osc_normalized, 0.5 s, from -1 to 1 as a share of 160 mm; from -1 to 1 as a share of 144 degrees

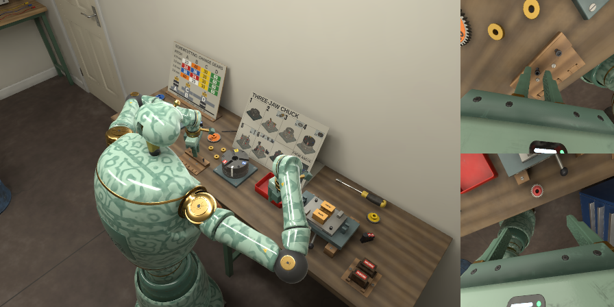R 323 -373 213, -1 0 -100, -15 -99 0, 104. L 402 195 52, -1 0 -100, -86 -51 1, 24. Base. Camera -298 -771 1212, 49 51 -71, 70 -72 -3

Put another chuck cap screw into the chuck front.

[0.000, 0.000, 0.000, 0.000, 0.000, 0.000, -0.90, 0.004, -0.003, -0.014, 0.000, 0.000, 0.000, 1.00, 0.000, 0.000, 0.000]
